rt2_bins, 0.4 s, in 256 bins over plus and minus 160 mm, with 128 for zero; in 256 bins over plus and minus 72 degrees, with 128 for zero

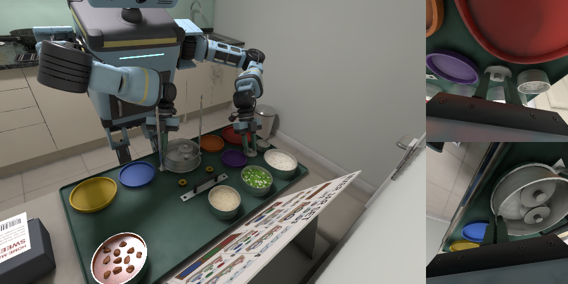R 369 -46 61, 30 -22 -93, 63 78 2, 3. L 519 281 28, 49 -8 -87, 17 99 0, 30. Base. Camera 953 -313 572, -60 53 -59, 61 79 9

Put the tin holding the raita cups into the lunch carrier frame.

0 128 128 128 127 129 128 212 128 128 127 128 128 128 255 128 128 128
